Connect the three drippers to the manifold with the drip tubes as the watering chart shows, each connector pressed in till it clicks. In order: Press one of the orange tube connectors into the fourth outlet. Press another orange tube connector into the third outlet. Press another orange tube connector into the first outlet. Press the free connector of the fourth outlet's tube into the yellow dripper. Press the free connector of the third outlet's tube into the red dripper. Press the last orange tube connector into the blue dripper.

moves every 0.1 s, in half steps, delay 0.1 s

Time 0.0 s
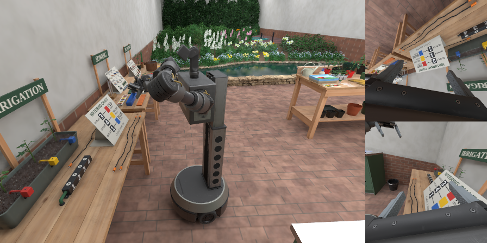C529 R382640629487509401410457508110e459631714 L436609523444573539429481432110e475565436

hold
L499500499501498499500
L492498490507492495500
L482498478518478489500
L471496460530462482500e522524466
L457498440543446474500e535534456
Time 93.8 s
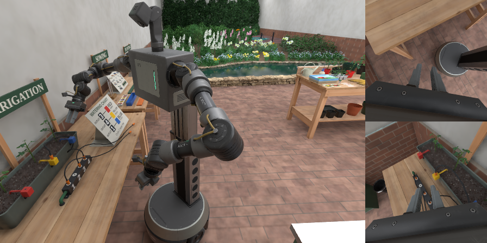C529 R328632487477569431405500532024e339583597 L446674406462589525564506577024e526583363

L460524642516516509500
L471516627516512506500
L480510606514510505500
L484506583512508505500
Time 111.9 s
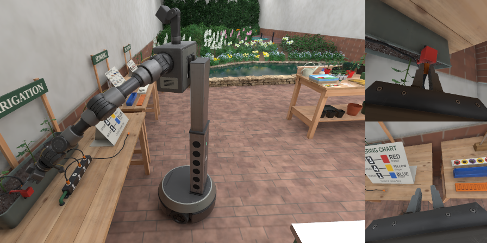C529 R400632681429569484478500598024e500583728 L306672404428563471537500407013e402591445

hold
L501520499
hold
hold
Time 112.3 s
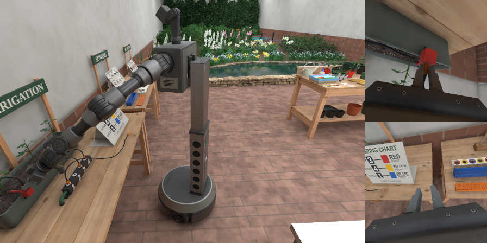C529 R400632681429569484478500598024e500583728 L306673404428563471537500407013e401592446

L500508500
L500498500
L500496500
hold
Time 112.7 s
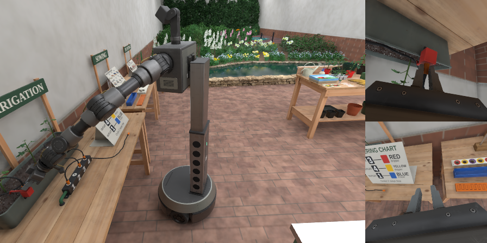C529 R400632680429569484478500598024e500583728 L306673404429564471537500407013e402590445

hold
hold
hold
L501496499500500500511
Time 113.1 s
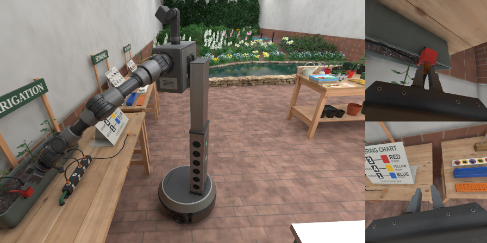C529 R400632680429569484478500598024e500583728 L306673404430565472537500407013e401590444

hold
hold
hold
hold
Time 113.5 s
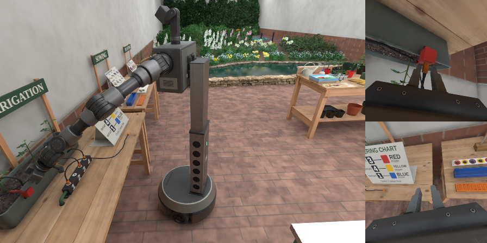C529 R400632680429569484478500598024e500583728 L306672403430565472537500407024e402590444

hold
hold
L516486506
L533470514503498500500
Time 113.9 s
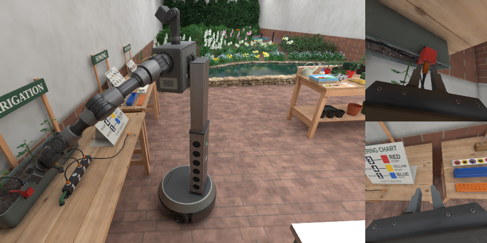C529 R400632680429569484478500598024e500583728 L306672403430565472537500407024e402590444

L545466522511494494500
L546476533522488485500
L544484550527484479500
L543492569531482477500
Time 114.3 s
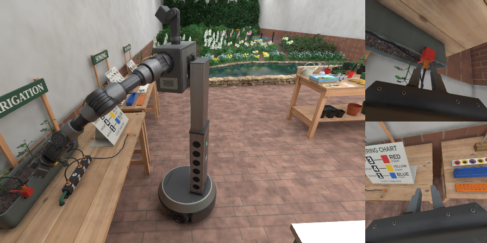C529 R400632680429569484478500598024e500583728 L314667407434570474541504409024e408579435

L550500588531482477500
L553504602531484477500
L554506611529484477500
L552508612527484479500
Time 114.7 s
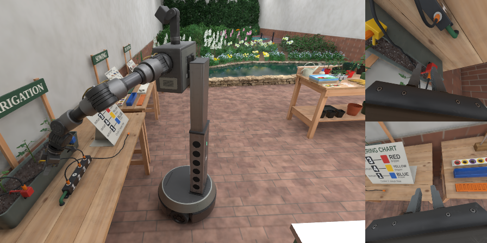C529 R399632680429569484478500598024e500583728 L323666424448584483553516417024e412573432

L551510616526486480500e490494505
L550512618526486480500e483496509
L548514619525486482500e481500512
L548514619523488483500
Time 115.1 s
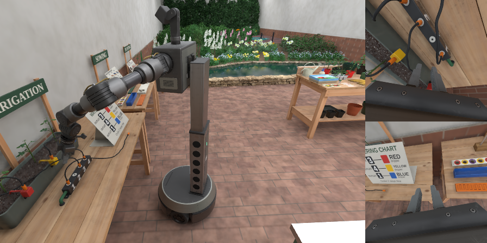C529 R400632680429569484478500598024e500583728 L333668446461592493564522426024e411572433

L548514617520488483500
L547514618520488483500
L547516618520488483500
L545516617522490485500
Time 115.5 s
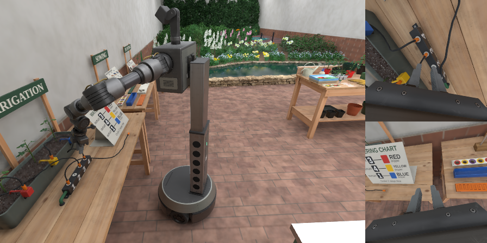C529 R400632680429569484478500598024e500583728 L343671470471596504572525436024e407574436

L544516618522490485500
L545516617520488483500e466518531
L544516618519488485500
L543516617521488486500
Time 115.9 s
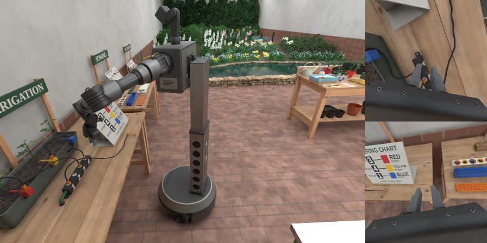C529 R400632680429569484478500598024e500583728 L352674494480597516580525445024e401578441

L545518617522488485500
L544518615522488485500
L543518617522488485500
L541518616522488485500
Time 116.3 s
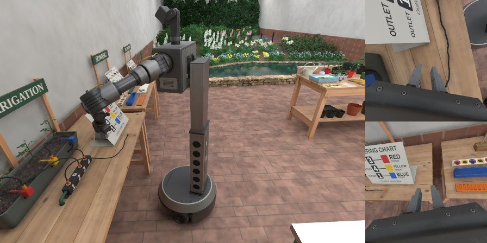C529 R400632680429569484478500598024e500583728 L361677517488595528587524456024e395584448

L543520617523488483500e477540546
L544524615525488482500e481542548
L543526617527486482500
L541530613529484480500
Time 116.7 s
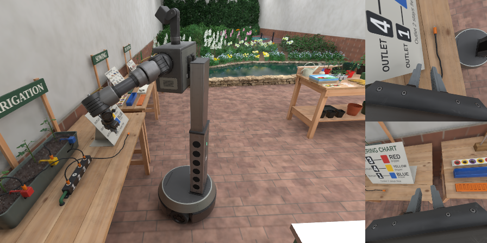C529 R400632680429569484478500598024e500583728 L370682540496591542592519467024e390593458

L536534603530482479500
L531536593530482479500
L525540577530482479500
L517542559530482479500
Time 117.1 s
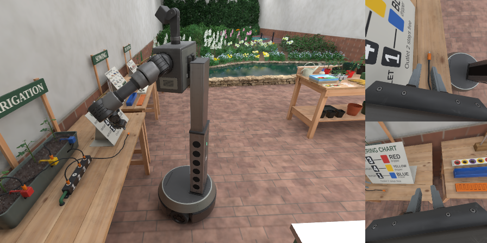C529 R400632680429569484478500598024e500583728 L377688562503581559598510481024e391605467

L507534534525486485500
L504522514517492491500
L500510503508496497500
hold
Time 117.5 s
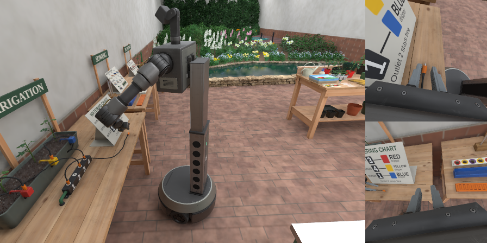C529 R400632680429569484478500598024e500583728 L380695570505569572600501492024e395614470

L500502500
hold
hold
hold
L502516507
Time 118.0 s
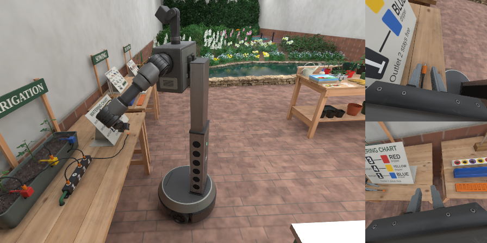C529 R400632680429569484478500598024e500583728 L380696571505568573600501492024e396615470

L504534517501500499500
L504546520e502524531
L501546514e501522528
L499540507e504518522
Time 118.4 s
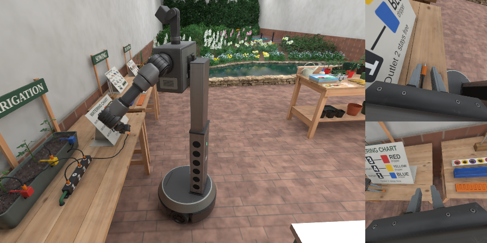C529 R400632680429569484478500598024e500583728 L380701573506568573600500492024e396618474

L501532501500498500500e506516517
L500522497
L501514499
hold
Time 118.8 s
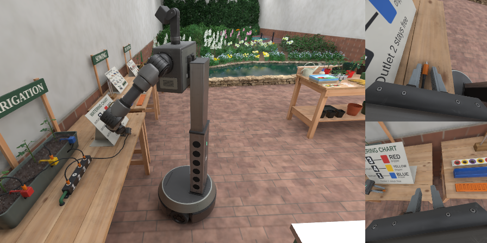C529 R400632680429569484478500598024e500583728 L380708574505568573600500493024e397622478

L499502501
hold
hold
hold
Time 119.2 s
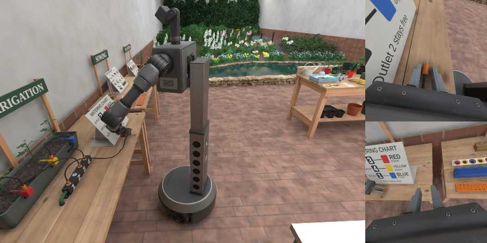C529 R400632680429569484478500598024e500583728 L380709574505568573600500493024e398622479

L500498500500500500476
hold
L500500500
hold
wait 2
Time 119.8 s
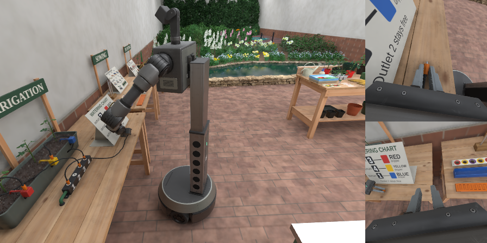C529 R400632680429569484478500598024e500583728 L380709574505568573600500493014e397622478

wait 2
L500482497500502503500
L499464499502502507500
L496448499504506520500
L497444497507510531500
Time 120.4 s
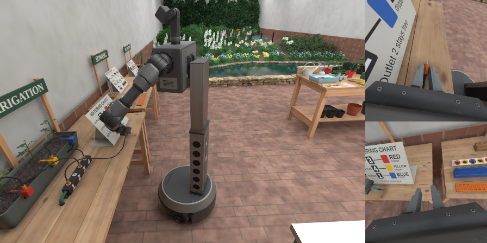C529 R400632680429569484478500598024e500583728 L380704574504567574600503492014e397620476

L493432493506512538500
L490424491505512539500
L484414488503512541500
L482410484502512540500
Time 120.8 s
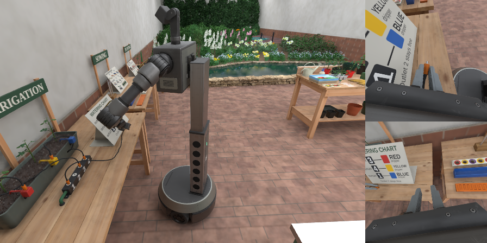C529 R400632680429569484478500598024e500583728 L378690572492565576594529485014e398615468

L476404479501512541500e495448452
L472402474499510540500
L467404470496510540500
L463402466493510540500
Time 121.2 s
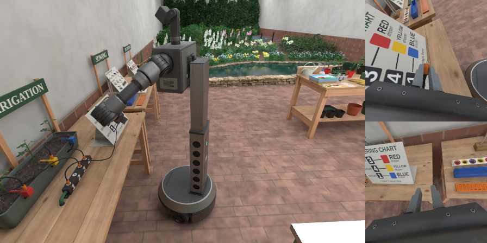C529 R400632680429569484478500598024e500583728 L373671568480561577581554478014e397606458

L460406461491510540500
L455408457489508539500
L450414454488508537500
L447420452485508538500
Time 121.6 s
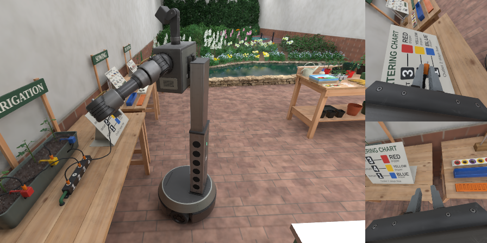C529 R400632680429569484478500598024e500583728 L365652560469559574562572469014e398594449

L442428448485508538500
L442436445483508536500
L443446443479508535500
L442456445478508534500
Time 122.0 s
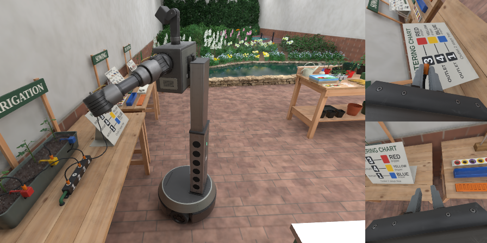C529 R400632680429569484478500598024e500583728 L353638549458557570539581457014e401584442

L441468443476508532500e509466484
L441478443473508532500
L442488445472508531500
L445498447472508528500
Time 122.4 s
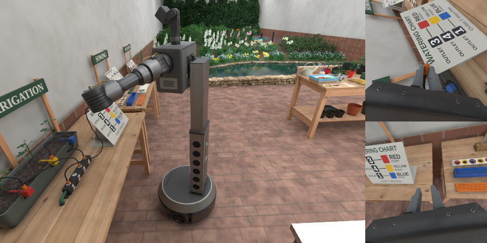C529 R400632680429569484478500598024e500583728 L341632538448558563517579441014e403577439

L445510450470508527500
L448522453469508526500
L450532457467508524500
L454540461466508523500
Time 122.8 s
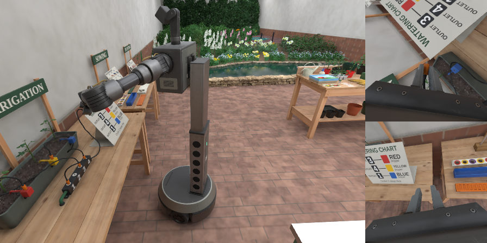C529 R400632680429569484478500598024e500583728 L331635528441560554500566425014e404576438

L457548467464508522500
L462554471464510519500
L465558476464510516500
L468562479464510516500
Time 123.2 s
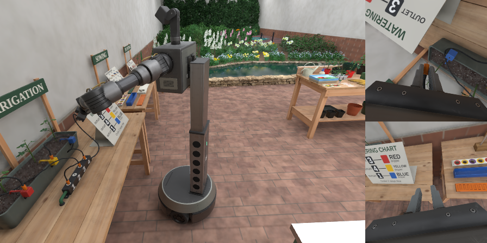C529 R400632680429569484478500598024e500583728 L322645521435563543486545412014e401580441

L471562487462512515500e475522531
L474562490462512512500e471520535
L474554496462512509500
L476546500464512507500
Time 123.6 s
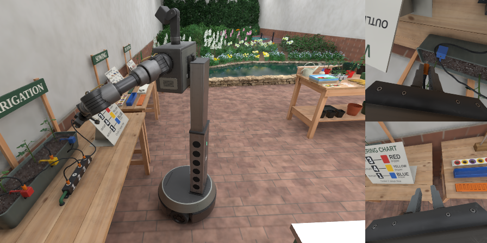C529 R400632680429569484478500598024e500583728 L316657519432567531475519405014e396584447

L482532502471510506500
L489520501480506504500
L496508499490502502500
hold
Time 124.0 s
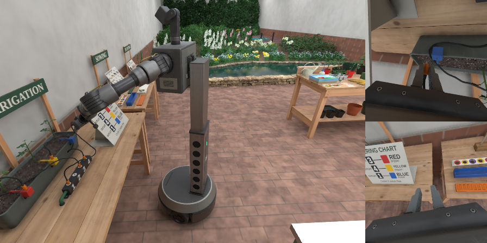C529 R400632680429569484478500598024e500583728 L312664519432569523469501405014e392587453

hold
hold
hold
hold
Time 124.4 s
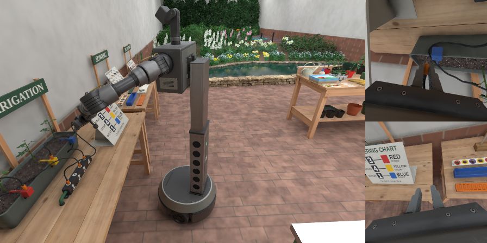C529 R400632680429569484478500598024e500583728 L313664519432569523469500405014e391587454

hold
hold
hold
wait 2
L496500499
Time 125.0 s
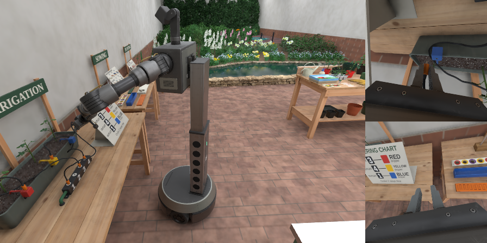C529 R400632680429569484478500598024e500583728 L313664519432569523469500405014e391587454

L482504490500500506500
L466506480502500510500
L462514476503502511500
L465516479503500511500
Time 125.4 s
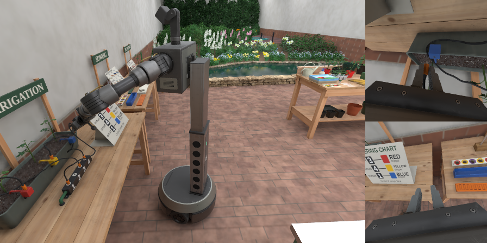C529 R400632680429569484478500598024e500583728 L307665516428566524469500405014e392589454

L472520486503500508500
L481520491
L490518493
L497514497
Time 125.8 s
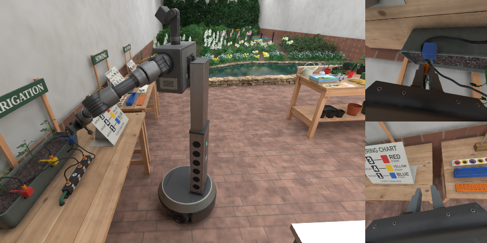C529 R400632680429569484478500598024e500583728 L303669514426563525469500405014e391592456

L500514500
L500514500
L501516499
L501520499
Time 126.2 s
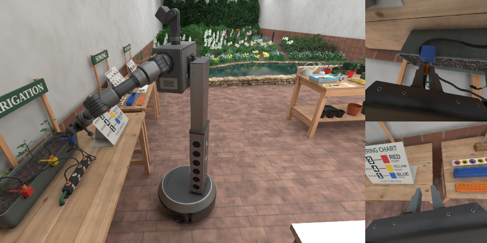C529 R400632680429569484478500598024e500583728 L303671513426562525469500405014e391593457

L500528500
L500532500
L500536500
hold
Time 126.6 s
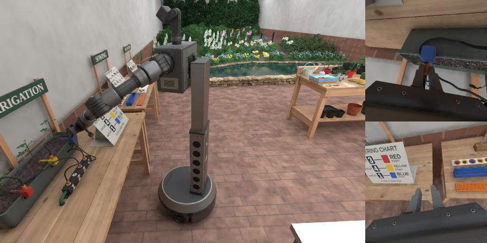C529 R401632680429568484478500598024e500583728 L303671513424560525469500405014e392595457

hold
L501516499
L501494499
L496476502
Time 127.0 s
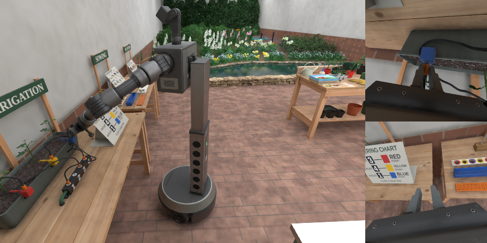C529 R400632680429569484478500598024e500584728 L303671513425561525469500405014e392595457

L500466503
L518470513
L536476522
L545480528
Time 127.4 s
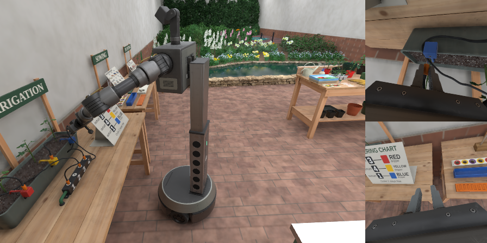C529 R400632680429569484478500598024e500584728 L305666515426563525469500405014e392591455

L542484528
L528492517
L510496507
hold
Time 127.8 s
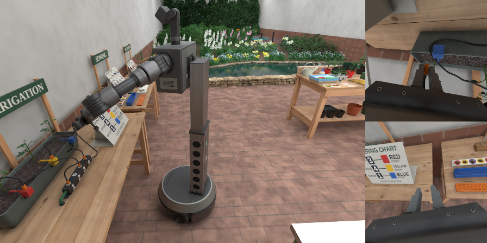C529 R400632680429569484478500598024e500583728 L312664519426563524469500405014e393590453

hold
hold
hold
hold
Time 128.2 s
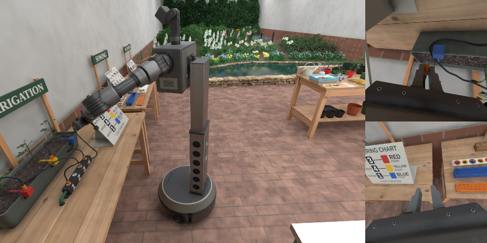C529 R400632680429569484478500598024e500583728 L312663519426563525469500405014e393590453

hold
hold
hold
hold
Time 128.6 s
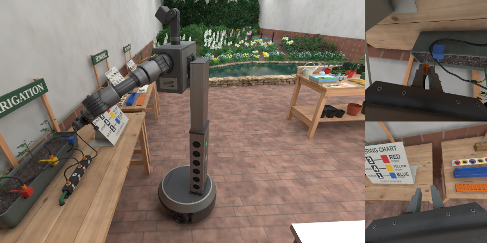C529 R400632680429569484478500598024e500583728 L312663519426563525469500405014e393590453

L499502499
L485504489497500497500
L471508479497500494500
L462512476497500492500e482488516
L466518478498500490500
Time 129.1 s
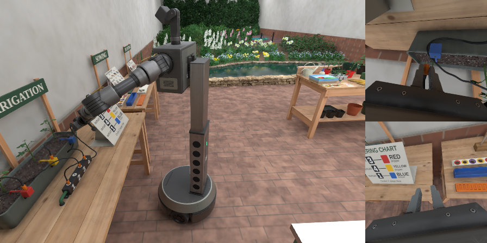C529 R400632680429569484478500598024e500583728 L308665517428565524469500405014e393590453

L472520483
L484522488
L493518493
L498514496
